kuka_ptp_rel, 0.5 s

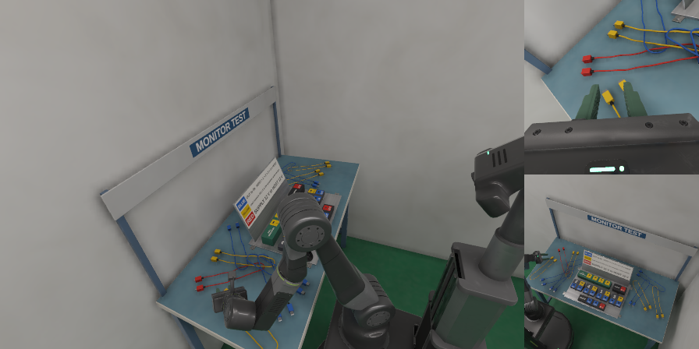R joints -37 33 116 -86 51 -23, 531 129 105, 69 -46 -56, -66 -71 -23, 34. Torso joints 383. Base. Camera 67 501 920, 44 -73 -52, -89 -45 -13

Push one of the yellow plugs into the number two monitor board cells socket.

PTP_REL {A1 9.19, A2 6.74, A3 5.44, A4 -36.81, A5 -2.19, A6 5.69}
